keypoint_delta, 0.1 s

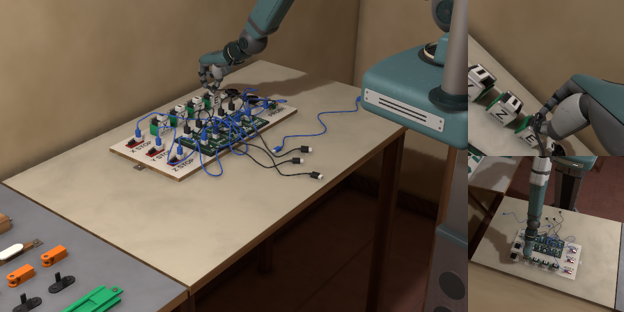R -75 780 1802, -13 97 21, -74 -24 63, 5, tips 14 32 124, 16 59 126, 6 45 65. Base. Camera 867, 0 49 87, 100 1 0

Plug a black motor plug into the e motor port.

R504500499496499503504502496t502507498i501493498m500500500 B500500500
